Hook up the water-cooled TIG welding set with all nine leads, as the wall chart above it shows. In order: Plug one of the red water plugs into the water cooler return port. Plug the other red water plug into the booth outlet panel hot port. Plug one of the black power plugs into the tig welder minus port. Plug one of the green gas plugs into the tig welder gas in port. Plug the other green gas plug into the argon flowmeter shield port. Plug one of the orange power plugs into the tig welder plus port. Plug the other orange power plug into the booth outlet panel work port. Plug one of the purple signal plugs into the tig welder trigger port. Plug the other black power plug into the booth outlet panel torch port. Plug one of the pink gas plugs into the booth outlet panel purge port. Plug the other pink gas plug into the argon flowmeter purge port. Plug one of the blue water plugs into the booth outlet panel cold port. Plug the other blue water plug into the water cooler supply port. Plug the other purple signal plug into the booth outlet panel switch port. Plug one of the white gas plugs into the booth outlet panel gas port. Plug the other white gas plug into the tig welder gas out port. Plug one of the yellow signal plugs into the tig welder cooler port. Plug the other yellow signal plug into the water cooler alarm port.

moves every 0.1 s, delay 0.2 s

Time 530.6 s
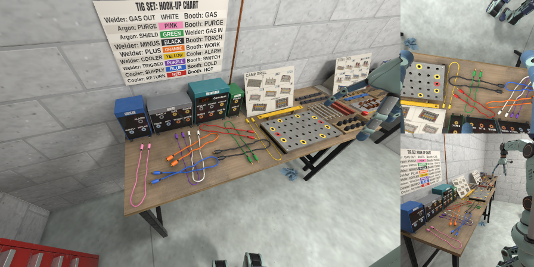C546 R612564324500600500400500504142t500418647i571541647m429541647e565512252 E502546

hold
B504501505
B513504517
B526508534
B538511549
B547514560
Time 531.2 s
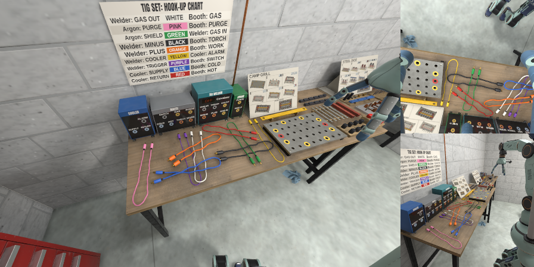C546 R612564324500600501400500504142t500418647i571541647m429541647e564513253 E502546

B551516566
B552517567
B548516564
B542514556
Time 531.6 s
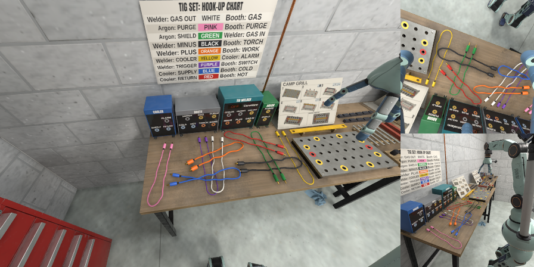C546 R612565324500600500400500504142t500418647i571541647m429541647e565512252 E502546

B532510543
B520506526
B508502510
hold
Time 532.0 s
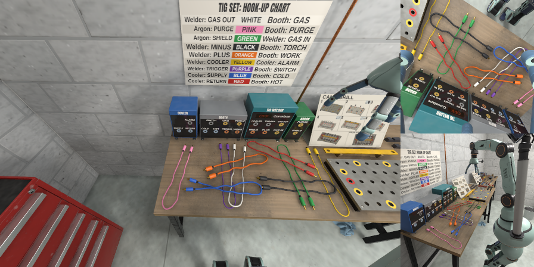C546 R612565324501600500400501504142t500418647i571541647m429541647e565512250 E502546

hold
hold
hold
hold
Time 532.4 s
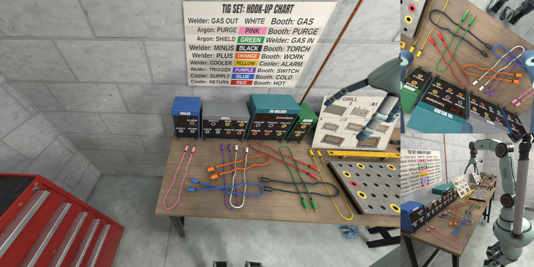C546 R612564324500600500400500504142t500418647i571541647m429541647e565512252 E502546

hold
hold
E492500
E474500
E459500
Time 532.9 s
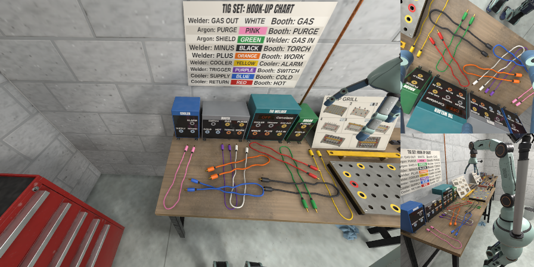C546 R611564324500600500400500503142t500418647i571541647m429541647e565512252 E502546

E459500
hold
hold
hold
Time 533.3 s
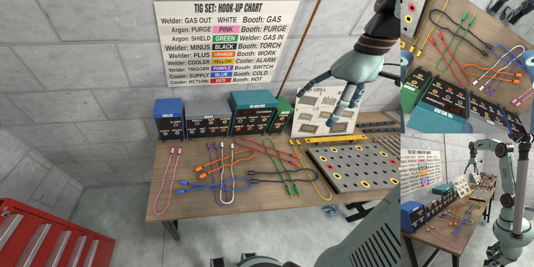C546 R595564340500600500401500488142t500418647i571541647m429541647e560512262 E493546

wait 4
Rt500502499i496498500m504498500
Rt500516505i483490505m517490505
Rt500534508i477487506m523487506
Rt500534506i477487504m523487504
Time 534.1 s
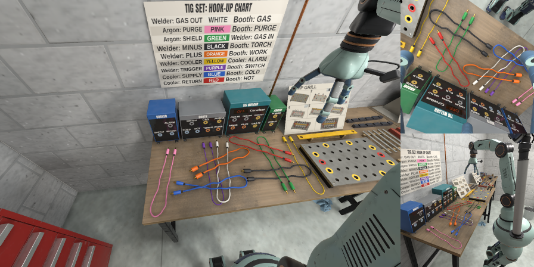C546 R593564342500600500401500486138t500422647i566538648m434538648e559512262 E492546

Rt500530503i477487502m523487502
Rt500518499i477487499m523487499
Rt500514498i479488498m521488498
Rt500510496i484491496m516491496
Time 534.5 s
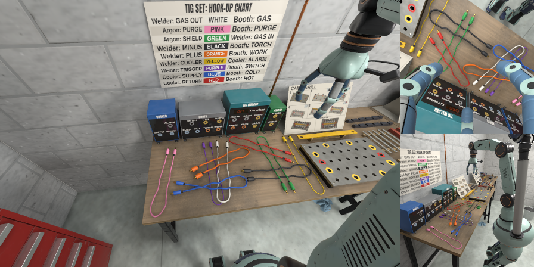C546 R593564342500600500401500486063t500462653i535520652m465520652e559512262 E492546

Rt500512495i489493496m511493496
Rt500510495i493496496m507496496
hold
hold
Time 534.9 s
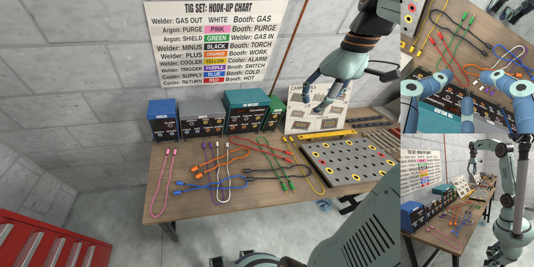C546 R593564342500600500401500486034t500474648i522512648m478512648e559512262 E492546

R504510503500510500500t500503499i498499499m502499499
R508521507500522499500t500506498i494497498m506497498
R512530510500531499500t500501500i499500500m501500500
R514536512500537499500t500505498i494497498m506497498
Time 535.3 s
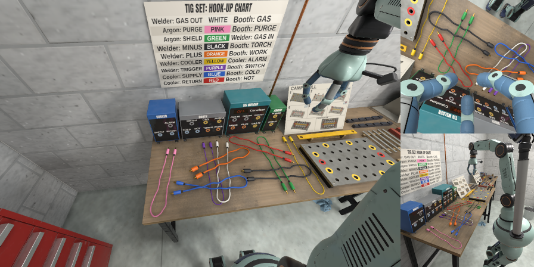C546 R595569343501600500400501502026t500479646i518511646m482511646e560513264 E492546

R515539512500540499500t500498501i502501501m498501501
R514538512500541499500
R514538513500541499500
R515539513501541498500
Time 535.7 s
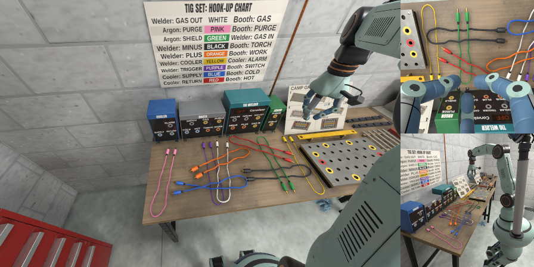C546 R601585348502600499417502556023t500480646i517510646m483510646e564516271 E492546

R515539513501541498500
R515539512501541499500
R515539512501541498500
R515538512501541498500
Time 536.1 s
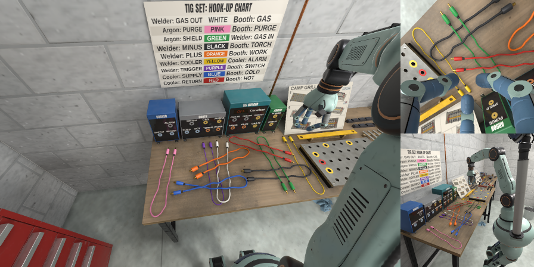C546 R607602354503600498465503594026t500479647i518511646m482511646e569521279 E492546

R515539513502541498500
R515538513502540498500
R515538512502541498500
R515539512502541498500
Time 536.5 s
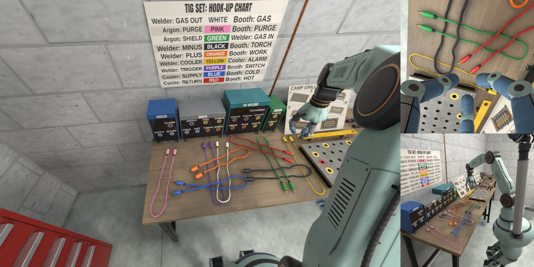C546 R615620360504600497533501595026t500479647i518511646m482511646e574527288 E492546

R514539513502541498500
R514538513502541498500
R515539512503541498500
R515538512503539498500
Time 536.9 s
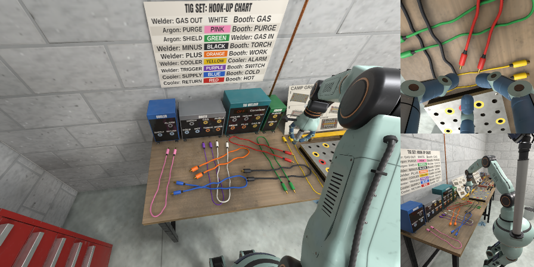C546 R621637366505600497582498558026t500479647i518511646m482511646e580537298 E492546

R512532511502533498500
R509526508501527498500
R506517505501519499500
R504510503502511499500
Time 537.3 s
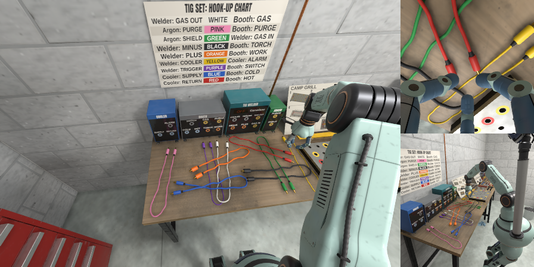C546 R626650370506600496599495515026t500479647i518511646m482511646e585547305 E492546

R502505501501506499500
hold
hold
R496506502500498500500
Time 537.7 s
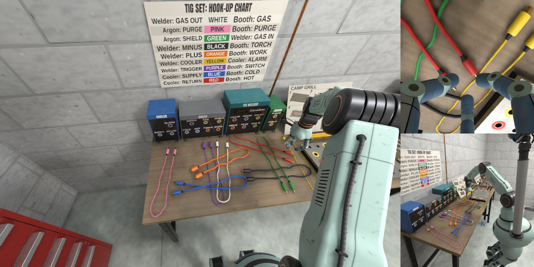C546 R627652370506600497600494507026t500479647i518511646m482511646e586549306 E492546

R491514504500497500500
R488523504500497500500
R488527504500497500500
R492524503
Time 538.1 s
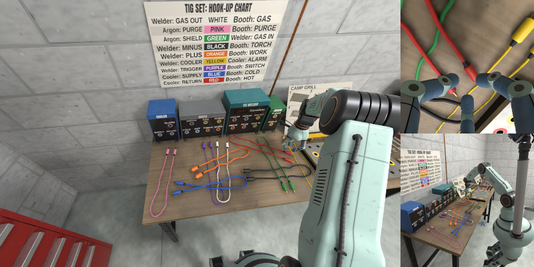C546 R624658372507600497599494511026t500479647i518511646m482511646e585551308 E492546

R497519501
R499511500
R500506500
R500503500
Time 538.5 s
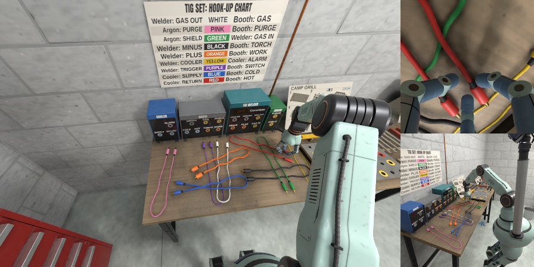C546 R622666372507600497599494512026t500479647i518511646m482511646e585555311 E492546

hold
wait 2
R500501501500500499500t500505500i496498500m504498500
R499501501499500498500
R499501502498500496500t500505500i496498500m504497500
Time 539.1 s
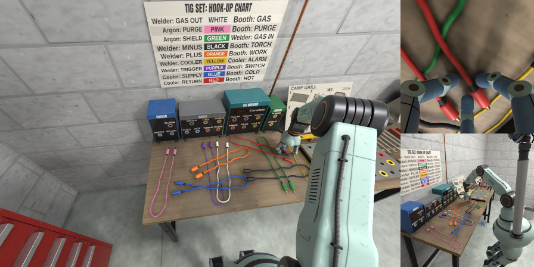C546 R622667372507600497599494512026t500479647i518511646m482511646e585556311 E492546

R500501502498500494500t500505500i496497500m504497500
R500501502498500494500t500505500i496497500m500499500
R500502501498499496500t500505500i500500499m500501500
Rt500505500i501501499
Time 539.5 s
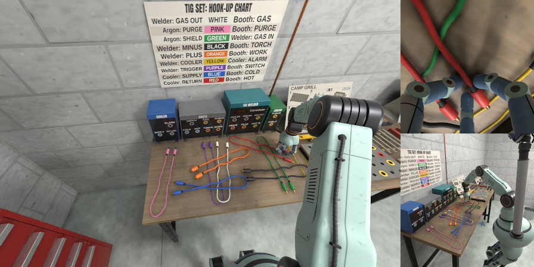C546 R622667373513599495598488512016t500486647i515508647m485508647e583556312 E492546

Rt500505500
Rt500504500
R501501500t500504500
Rt500505500
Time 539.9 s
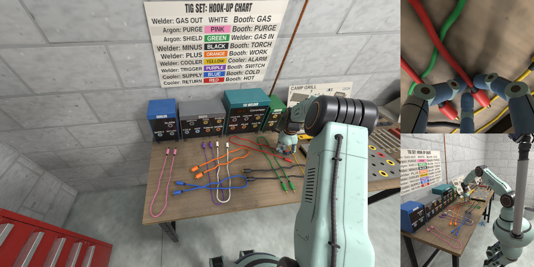C546 R622667373515599494598486513014t500492646i516509646m484509647e582557313 E492546

Rt500505500
Rt500505500
Rt500505497i494495497m507496497
Rt500515490i481487489m520488488
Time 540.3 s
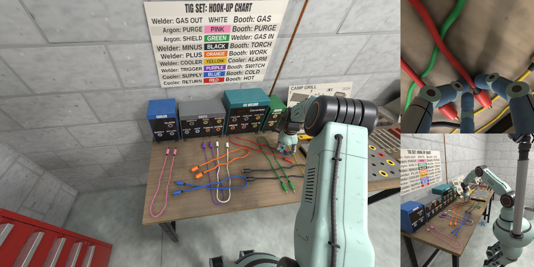C546 R622667373516599494598485513012t500496647i516511647m485509647e582557313 E492546

Rt500523483i471481479m530483478
Rt500519487i476484484m521488485
Rt500512493i485488491m511493494
Rt500511494i487489493m509495495
